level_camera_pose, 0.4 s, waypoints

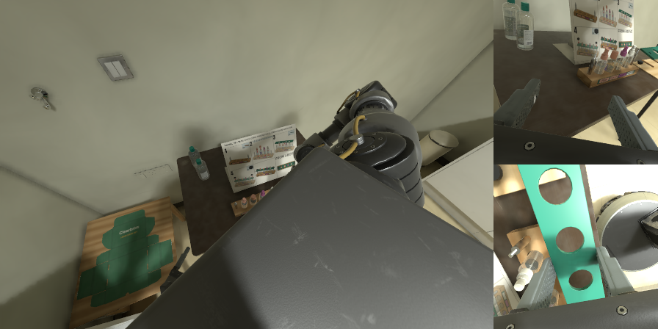R 197 717 311, 0 100 0, 34 0 -94, 49. L -188 716 86, 29 22 93, 95 0 -30, 83. Base. Head -44 54. Camera 864, 0 81 58, 100 0 0
R549679328500600500534500406049 L453679272529522593595500470083 B500500500 E500500

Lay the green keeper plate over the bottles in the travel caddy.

R525677329500600500535500406044 E501500
